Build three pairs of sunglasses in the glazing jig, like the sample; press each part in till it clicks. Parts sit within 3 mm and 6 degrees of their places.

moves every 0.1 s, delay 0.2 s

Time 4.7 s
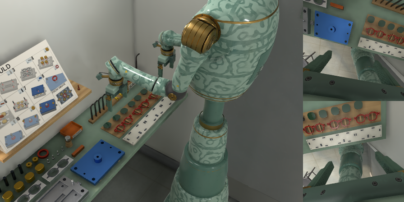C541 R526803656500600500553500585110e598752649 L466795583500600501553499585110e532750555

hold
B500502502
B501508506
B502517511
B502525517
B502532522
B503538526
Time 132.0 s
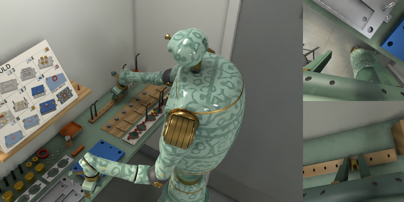C541 R451868680464590524556500583024e531795635 L443855497500600501527499596110e513811489

R501500500500500500476
hold
hold
hold
R500499500
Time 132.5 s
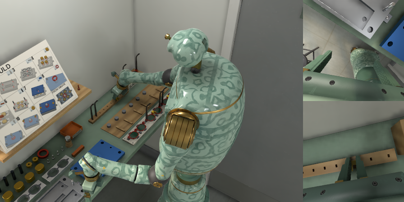C541 R451869680465590524556500583014e531795635 L443855497500600501527499596110e513811489

R500497500
R500494500
R500492500
R501490498
R504488491
R508488483
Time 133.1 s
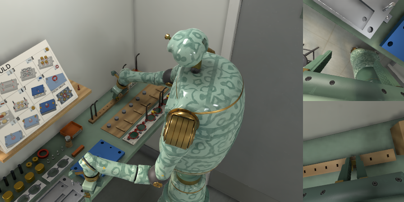C541 R451866680464590524556500583014e533796635 L443855497500600501527499596110e513811489

R513490470
R517493459
R519494455
R520495454
R521497454
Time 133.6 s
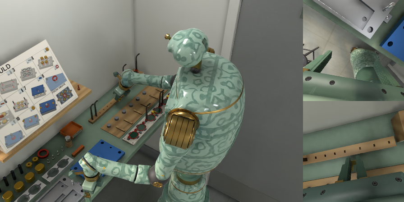C541 R458861665464590524556500583014e548804629 L443855497500600501527499596110e513811489

R521500454
R521502454
R522504454
R523505455e524506477
R523506456e524504478
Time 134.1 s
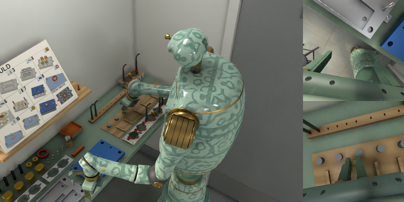C541 R469860641464590524556500583014e562810616 L443855497500600501527499596110e513811489

R522506457e522503476
R521506459e520501476
R516506468e515500482
R511506479e510500489
R505504490e504500495
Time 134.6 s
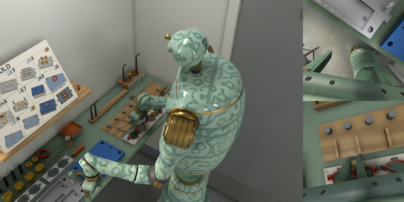C541 R481863618465590524556500583014e574811604 L443855497500600501527499596110e513810489

Re501500499
hold
hold
R500500500500501500500
R500502500
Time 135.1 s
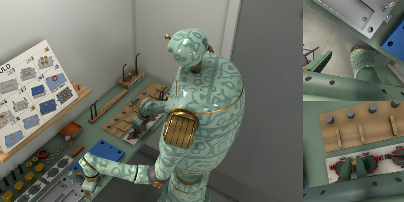C541 R483865614465590524556500583014e575811603 L443855497500600501527499596110e513811489

R500503500
R500503500
R501503500
R501503500
hold
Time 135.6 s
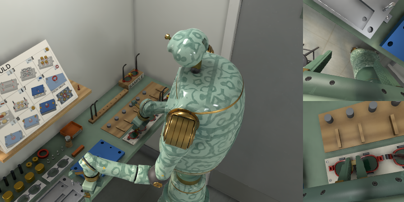C541 R483866614465590524556500583014e575811603 L443855497500600501527499596110e513811489

hold
hold
R500503500
R500508500
R500511500
R500515500
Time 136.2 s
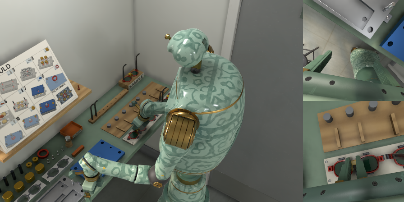C541 R483867614465590524556500583014e575811603 L443855497500600501527499596110e513810489

hold
R501512500
R501504499
R501497499
R501495499
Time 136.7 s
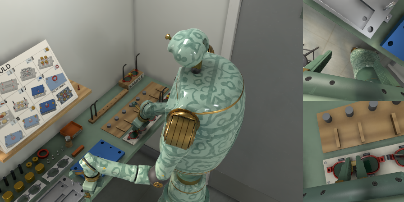C541 R483868614464590525557500582014e575811603 L443855497500600501527499596110e513811489

R501495499
hold
hold
hold
R500502500
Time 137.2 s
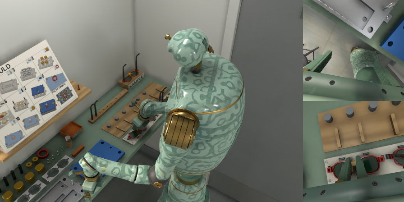C541 R483867614465590524556500583014e575811602 L443855497500600501527499596110e513811489

R500504500
R500504500
R501504500500500500510
R501503499500500500509
hold
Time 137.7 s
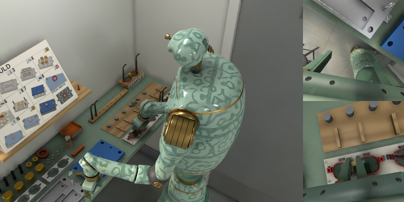C541 R483868614465591524556500583014e575811603 L443855497500600501527499596110e513811489

hold
R500499500
R500495501
R499490502
R493485505e493501503
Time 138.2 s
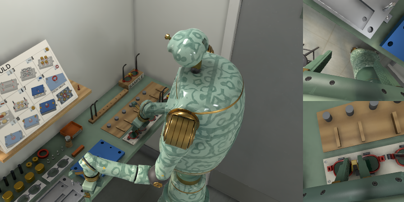C541 R483867614465591524556500583023e575811603 L443855497500600501527499596110e513811489

R484482510500500500494e484502505
R471482520e471502507
R461484526e460501511
R456485527e454499513
R454486524e453496512
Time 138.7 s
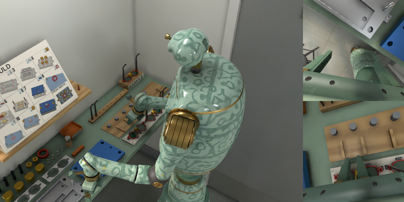C541 R471859622465591524557500583017e563812606 L443855497500600501527499596110e513810489

R452486520e451492510
R450487516e450489508
R450488515e450485508
R453490514e453481509
R463494513
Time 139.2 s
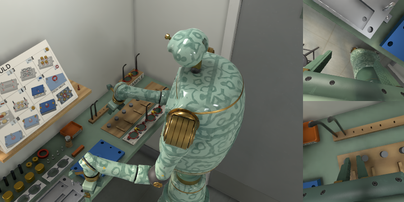C541 R444852633465591523557500582017e536807611 L443855497500600501527499596110e513811489

R475498511
R488499506501500501500
hold
hold
hold
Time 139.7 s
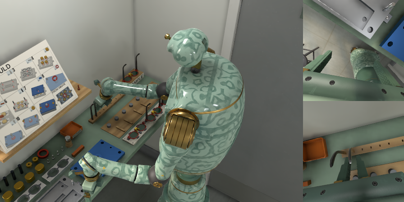C541 R432850637465590524557500582017e524801614 L443855497500600501527499596110e513810489

R495502504
R490503508
R486503510
R484504511
R488503509
